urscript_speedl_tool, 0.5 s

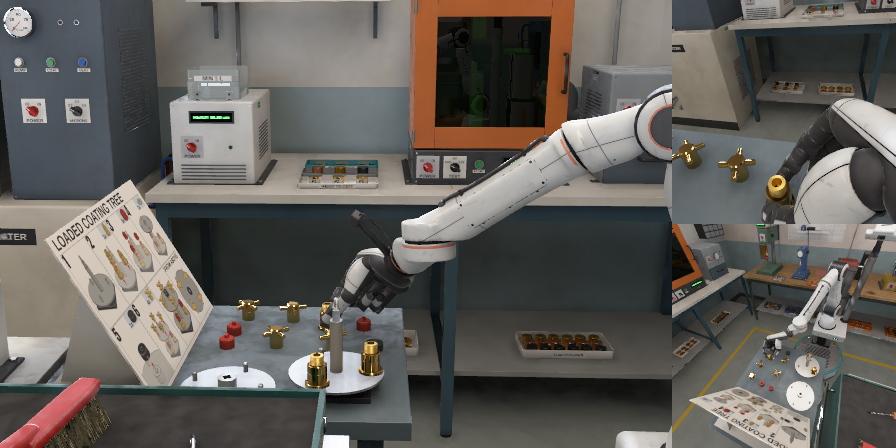R -13 558 1441, -63 78 7, 10 0 99, 10, tips 22 44 176, 22 88 178, 9 62 101, -14 57 90, -30 56 81. Base. Camera 588, 0 26 97, 100 0 0

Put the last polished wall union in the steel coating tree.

speedl(in_tool([0.087, -0.016, -0.094, 0.17, 0.00, -0.21]), a=5)
rq_move(255)
set_thumb([0.001, 0.003, -0.001])
set_index([0.000, 0.000, 0.000])
set_middle([0.000, 0.001, -0.014])
set_ring([0.000, 0.002, -0.014])
set_little([0.000, 0.004, -0.011])
set_base([0.000, 0.000, 0.000])
